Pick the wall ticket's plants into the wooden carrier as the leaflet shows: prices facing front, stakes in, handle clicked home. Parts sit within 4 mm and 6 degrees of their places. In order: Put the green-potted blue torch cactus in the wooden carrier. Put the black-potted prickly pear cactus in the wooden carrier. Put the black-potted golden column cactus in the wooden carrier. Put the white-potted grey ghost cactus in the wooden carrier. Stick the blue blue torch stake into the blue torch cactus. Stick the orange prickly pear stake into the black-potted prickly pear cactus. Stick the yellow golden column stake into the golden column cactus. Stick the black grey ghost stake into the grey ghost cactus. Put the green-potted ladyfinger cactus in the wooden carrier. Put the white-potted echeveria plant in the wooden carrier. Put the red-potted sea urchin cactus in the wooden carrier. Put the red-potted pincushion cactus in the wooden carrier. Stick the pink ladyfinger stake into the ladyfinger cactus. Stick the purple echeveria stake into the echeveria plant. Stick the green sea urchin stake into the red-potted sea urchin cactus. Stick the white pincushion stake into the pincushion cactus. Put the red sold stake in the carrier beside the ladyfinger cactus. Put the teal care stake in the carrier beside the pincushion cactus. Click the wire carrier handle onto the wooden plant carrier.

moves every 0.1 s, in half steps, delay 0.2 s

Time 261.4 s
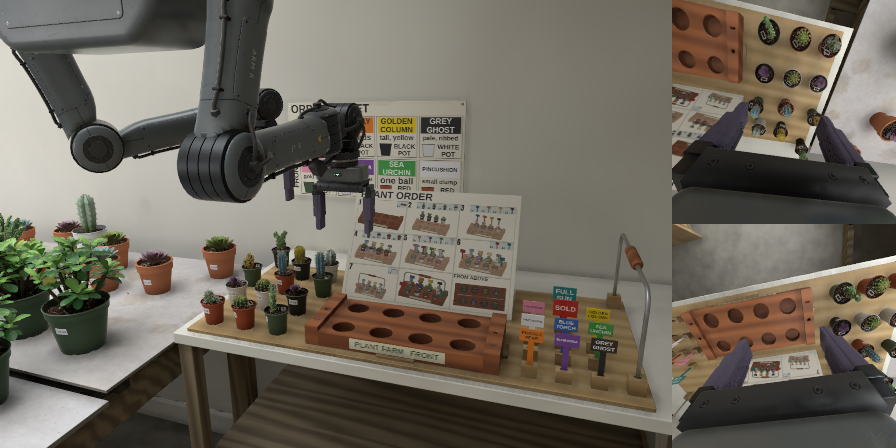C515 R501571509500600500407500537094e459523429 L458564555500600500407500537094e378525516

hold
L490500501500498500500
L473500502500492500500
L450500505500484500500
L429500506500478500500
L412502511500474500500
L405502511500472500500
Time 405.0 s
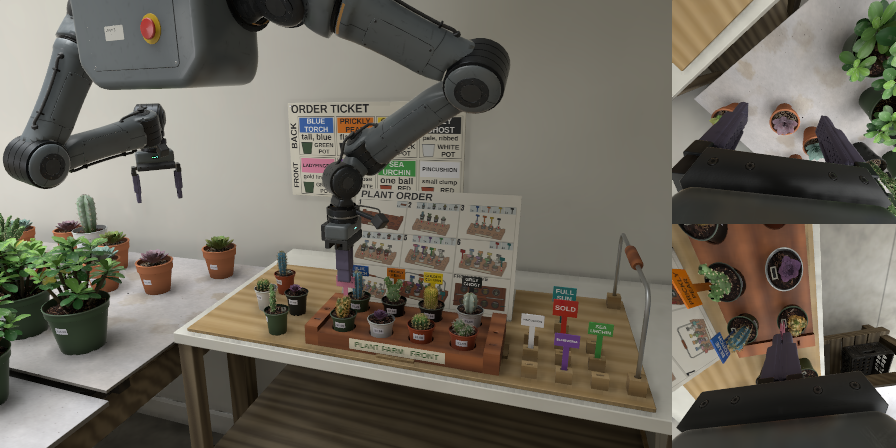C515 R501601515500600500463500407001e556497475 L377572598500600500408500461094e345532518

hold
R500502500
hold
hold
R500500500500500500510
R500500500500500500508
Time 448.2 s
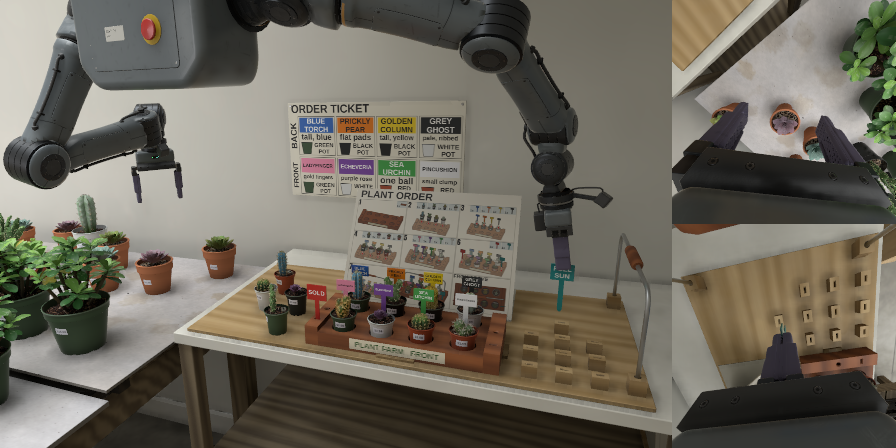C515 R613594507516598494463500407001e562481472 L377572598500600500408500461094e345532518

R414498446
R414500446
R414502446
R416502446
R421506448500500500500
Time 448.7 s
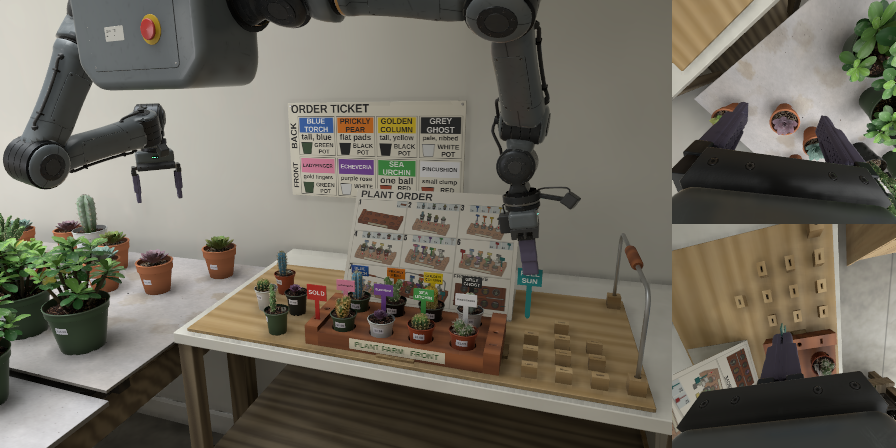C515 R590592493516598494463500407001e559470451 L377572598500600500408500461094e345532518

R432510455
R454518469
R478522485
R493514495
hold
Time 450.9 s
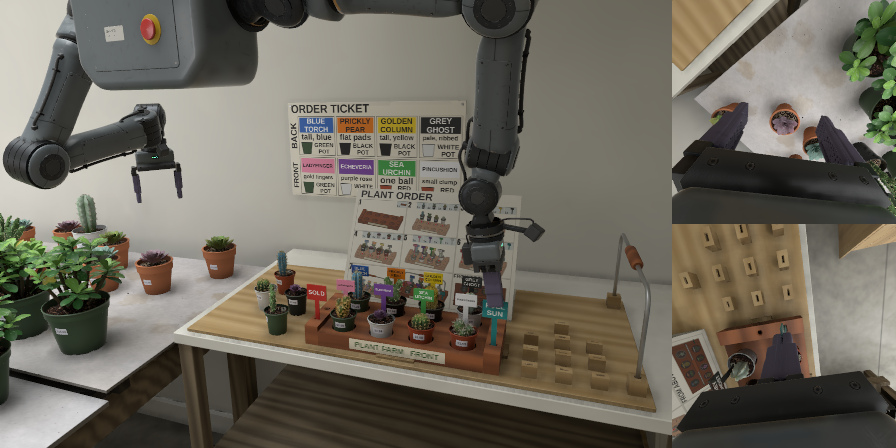C515 R572603481516598494463500407001e557470446 L377572598500600500408500461094e345532518

R500510500
hold
R500502500
hold
hold
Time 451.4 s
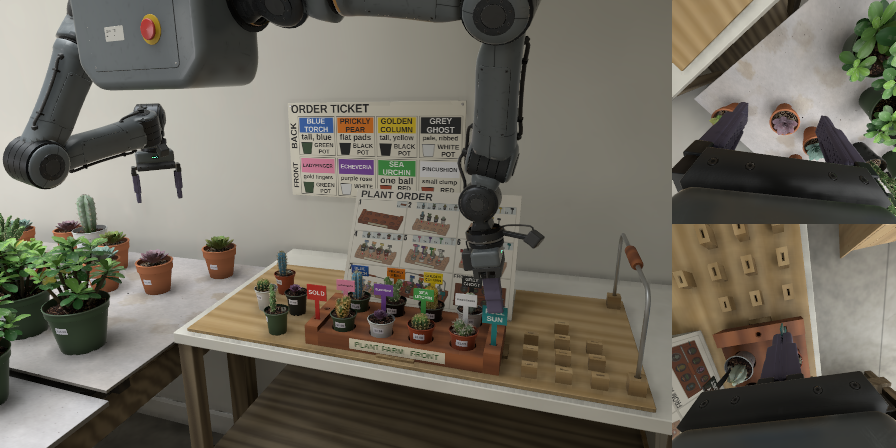C515 R572606481516598494463500407001e557471447 L377572598500600500408500461094e345532518

R498500499500500500510
R500500500500500500508
hold
R500500500
hold
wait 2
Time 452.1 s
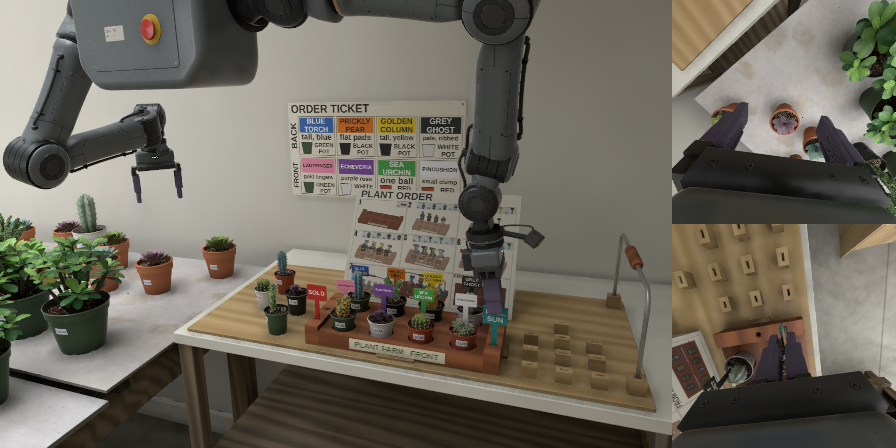C515 R572606481516598494463500407008e557471447 L377572598500600500408500461094e345532518

R500486500
R500466500
R503440499
R504420501500500500540
R519416507500504500540
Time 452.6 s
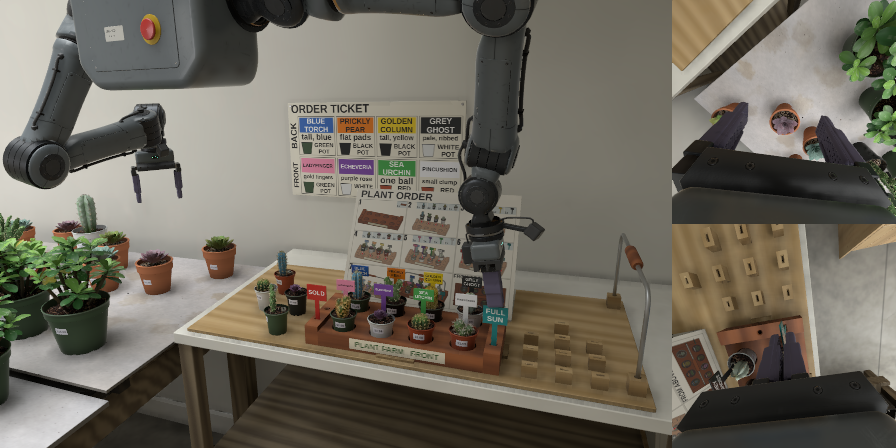C515 R572598481516598494463500407008e556466443 L377572598500600500408500461094e345532518

R536422512501506498540
R546444515504516495540
R548468514507528494539
R548484514509532493500
R552492516510534491500
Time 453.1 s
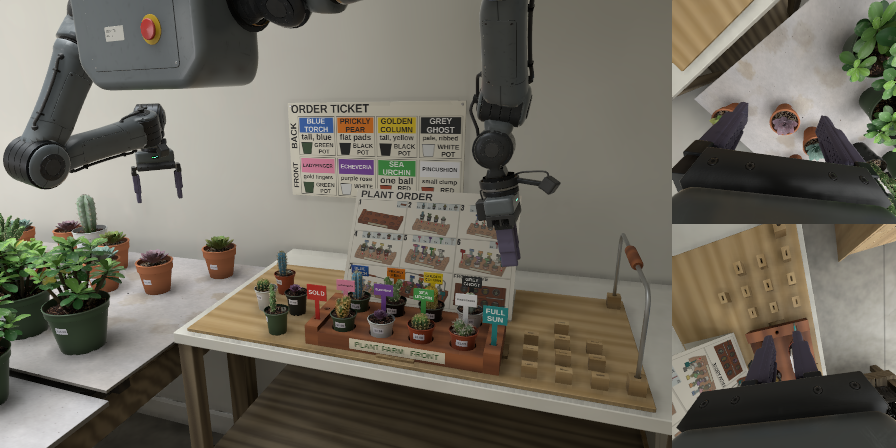C515 R581581484519598495452504412039e553458438 L377572598500600500408500461094e345532518

R552496516508534490500
R552498516508534490500
R552500516508534490500
R553500514508532490500
R552500516508532490500
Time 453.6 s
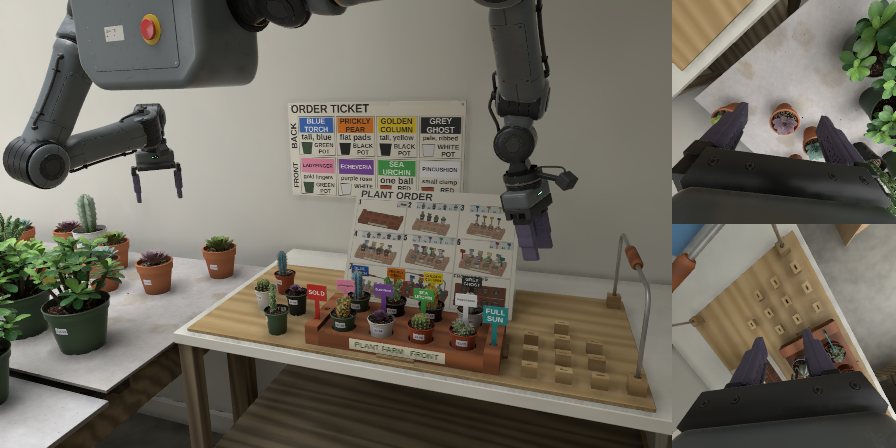C515 R594579487525597496429515431049e554460440 L377572598500600500408500461094e345532518

R552498516509534488500
R550498515509534488500
R551500513508534490500
R553500514510534491500
R552498516510532491500
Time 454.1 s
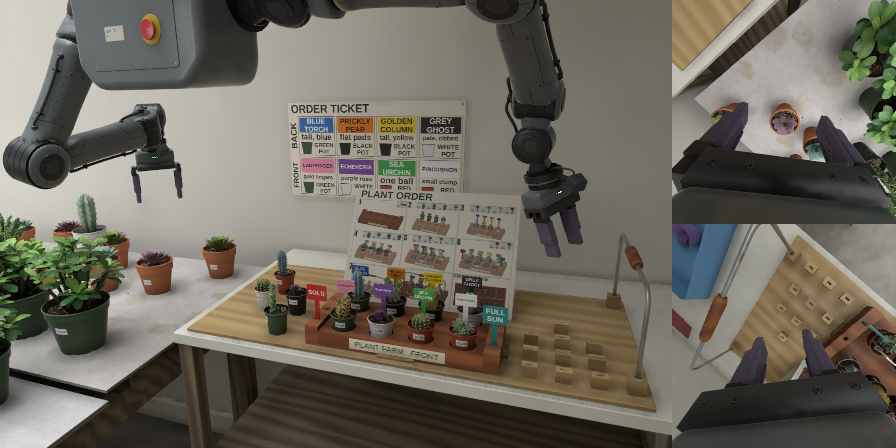C515 R610579492533594493412528462049e557466447 L377572598500600500408500461094e345532518

R551498513508532490500e512514530
R550500515508534490500
R552498516508534490500
R550500510508534490500
R551498513508534490500
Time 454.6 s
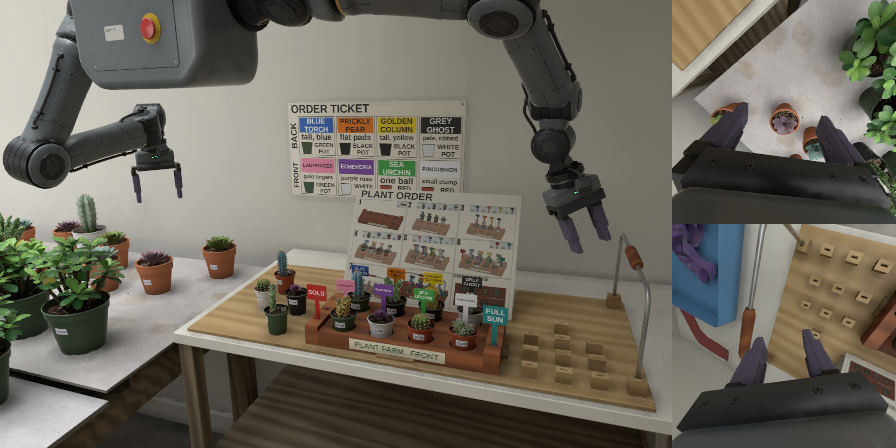C515 R624579496539592490408538494049e560471455 L377572598500600500408500461094e345532518

R550498515508532490500
R548500514508530490500
R545500511508530490500
R535498509505524491500
R523498507504516495500
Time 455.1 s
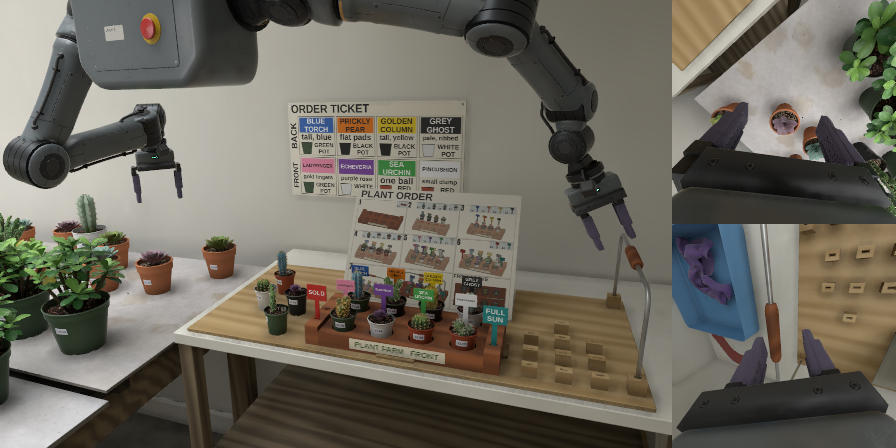C515 R638579499543589484415545526049e562477466 L377572598500600500408500461094e345532518

R512500502
hold
hold
R506514496
R513530494
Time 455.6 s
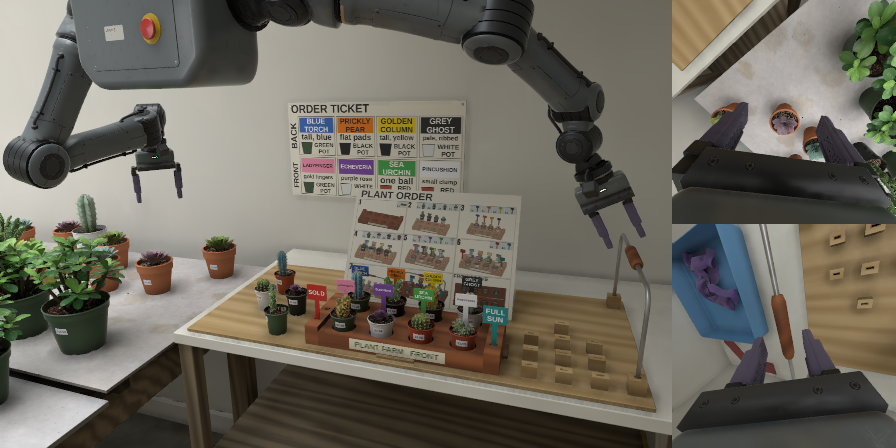C515 R641579500543588483418547532049e563479470 L377572598500600500408500461094e345532518

R515538493
R515536493
R515532493
R514526497
R507516498
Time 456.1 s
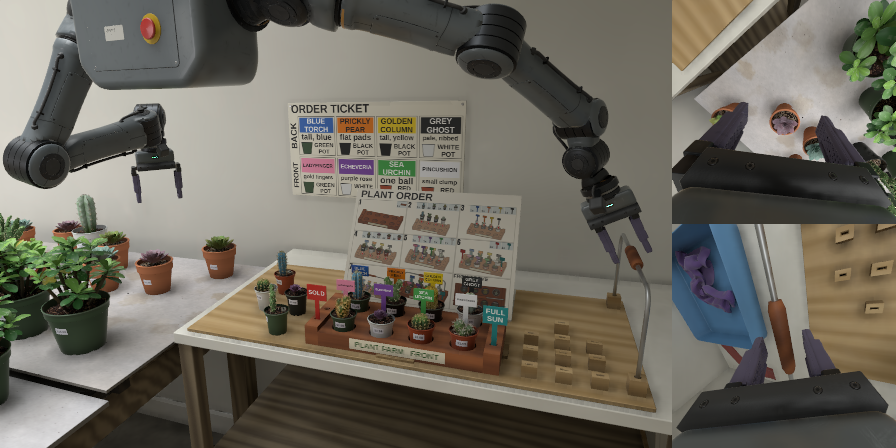C515 R645588498543588483418547532049e562485477 L377572598500600500408500461094e345532518

hold
hold
R501498498501502498460
R500500500
hold
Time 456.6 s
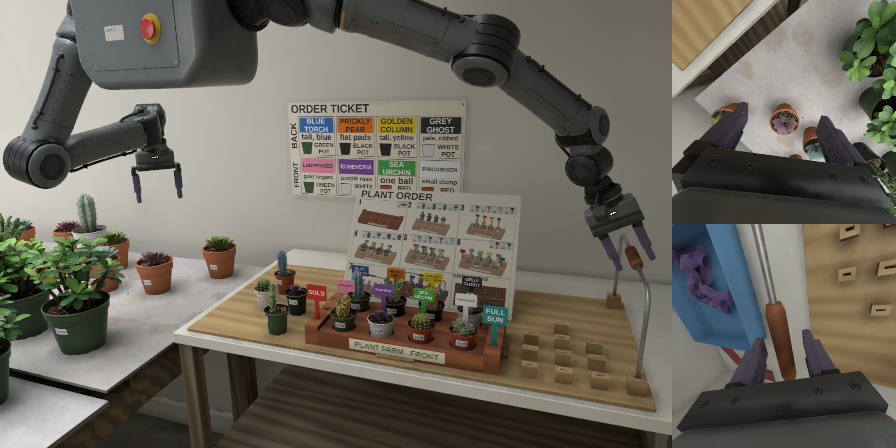C515 R646590498544588483418547533049e561487479 L377572598500600500408500461094e345532518

hold
hold
hold
hold
hold
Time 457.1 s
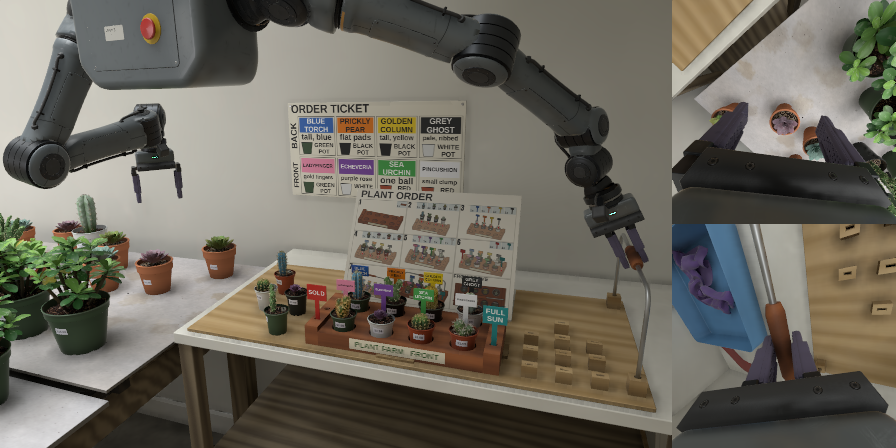C515 R646590498544588483418547533021e561487479 L377572598500600500408500461094e345532518

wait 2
R500496500 L500496500
R500482500e502480505 L500482500e500482500
R500464500e502462507 L500466500e500464500
R502452501e502452501 L502454501e500456500
R500448500e502452494 L500450500e497458503
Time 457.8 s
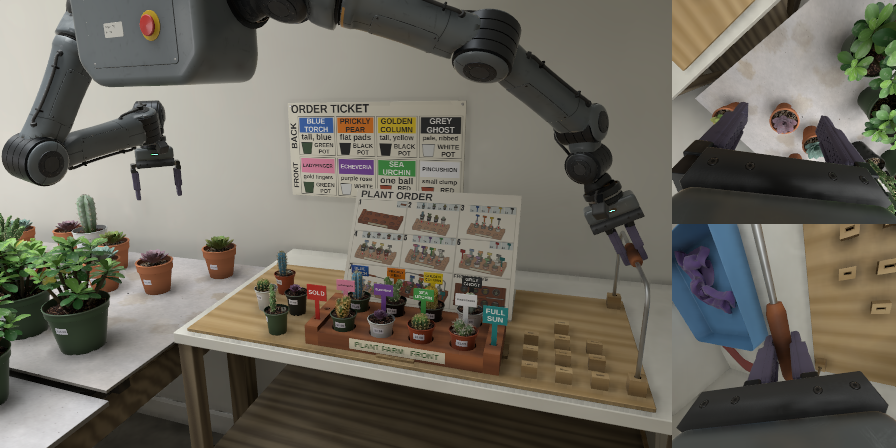C515 R646587498544588483418547533021e561485479 L377569598500600500408500461094e345531518

R500450500e502454494 L500452500e497458503
R501458498e500458500 L500460500e500458500
R500470500e496468509 L500472500e506460496
R500486500 L500488500e506478496
Le503496499
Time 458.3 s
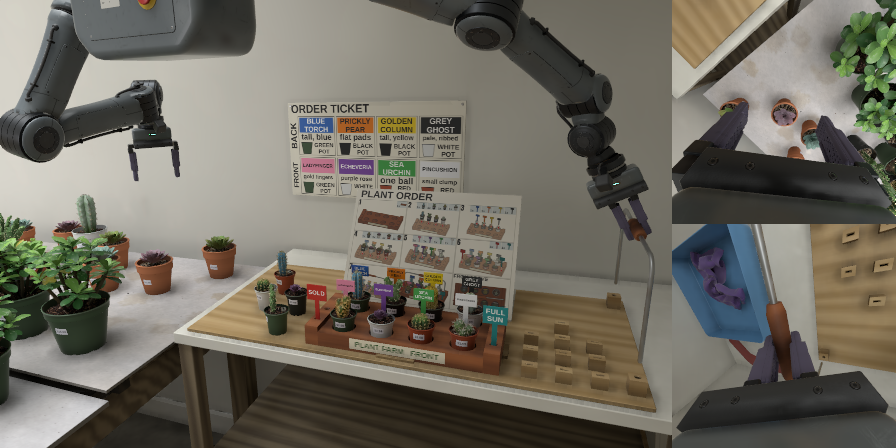C515 R646574498544588483418547533021e562472479 L377556598500600500408500461094e345519518

hold
hold
hold
R500478500497498501500
R499456502
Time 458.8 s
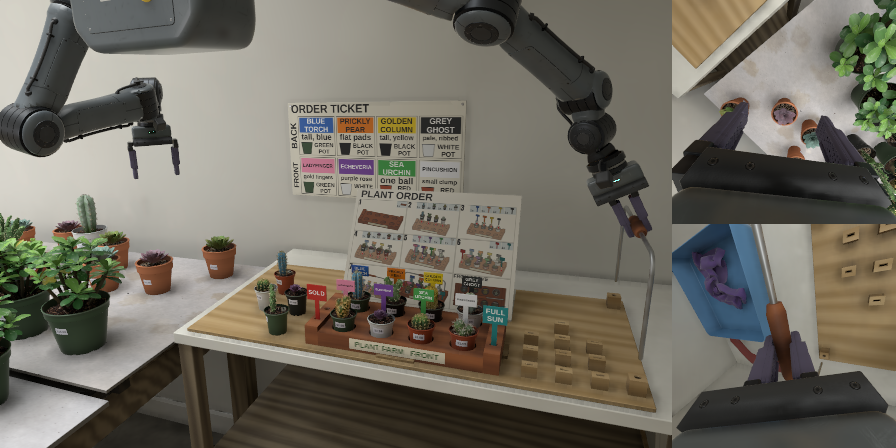C515 R646574498544588483418547533021e561471479 L377556598500600500408500461094e345516518

R493430497
R477418493500498500500
R452428486500488500500
R427450483502476501500
R412472477502468501500
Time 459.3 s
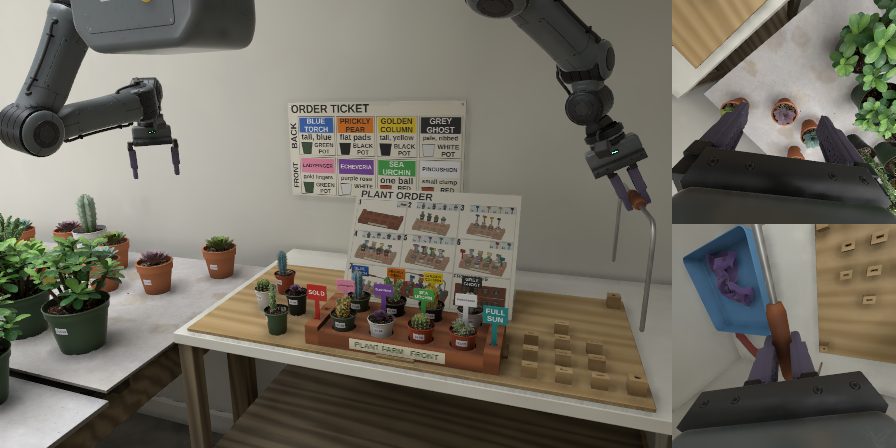C515 R640556496545588484417548528021e562458463 L377556598500600500408500461094e345516518

R405488479499464502500
R402498486499464502500
R402500493499462502500
R405500498500462500500
R406502505502462501500
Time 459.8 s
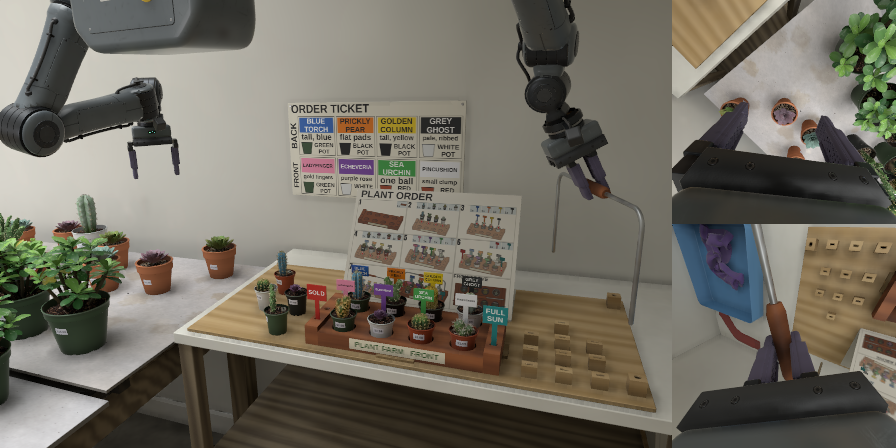C515 R615552492547588499412547499021e554443440 L377555598500600500408500461094e345516518

R410502511501462503500
R415500515500462500500e480478473
R417500520500464500500e483484478
R416500524500464500500
R418500524500462500500
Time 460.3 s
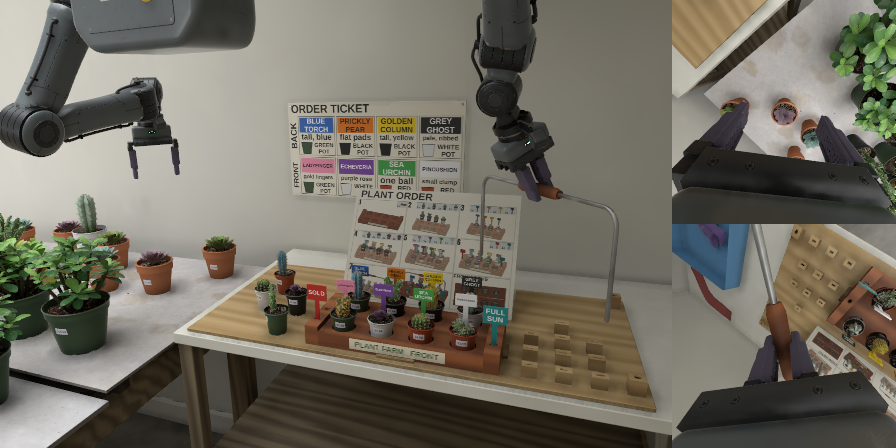C515 R590552496544588516418547468021e548435432 L377556598500600500408500461094e345516518

R419500527502462501500
R416500528501462503500
R417500526500464500500
R417498526500464500500
R418498524500464500500
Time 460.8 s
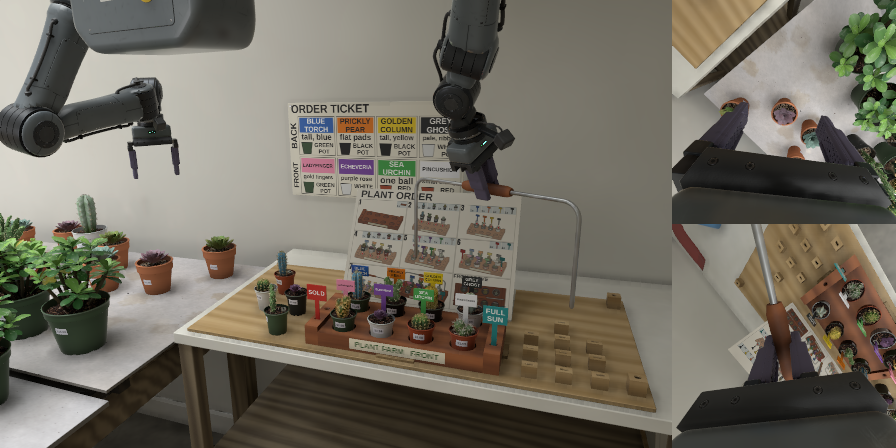C515 R567553503536588531434547441021e547433431 L377555598500600500408500461094e345516518

R418500524500462500500
R417502526502462501500
R418512524501464503500
R423526522500466500500
R437554519500476500500
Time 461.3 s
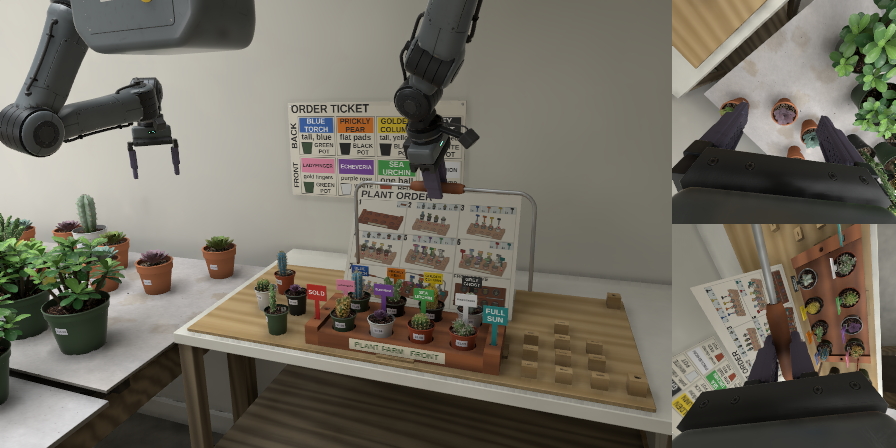C515 R544554510522588541459547422021e549435433 L377555598500600500408500461094e345516518

R456578513
R478578507
R494566500500500500500
R501548498
R501534498
